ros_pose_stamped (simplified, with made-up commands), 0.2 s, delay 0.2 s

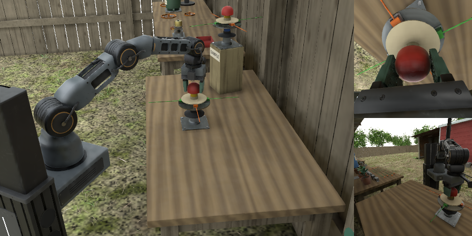R 619 -250 173, 0 0 -100, 20 -98 0, 57. Base. Camera -745 -894 848, 77 42 -48, 45 -89 -4
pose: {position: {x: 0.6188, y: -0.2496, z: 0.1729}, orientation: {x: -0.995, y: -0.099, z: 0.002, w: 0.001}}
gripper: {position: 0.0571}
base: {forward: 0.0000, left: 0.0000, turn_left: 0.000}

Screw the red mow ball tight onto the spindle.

pose: {position: {x: 0.6179, y: -0.2493, z: 0.1717}, orientation: {x: -0.996, y: 0.092, z: 0.002, w: 0.001}}
gripper: {position: 0.0477}
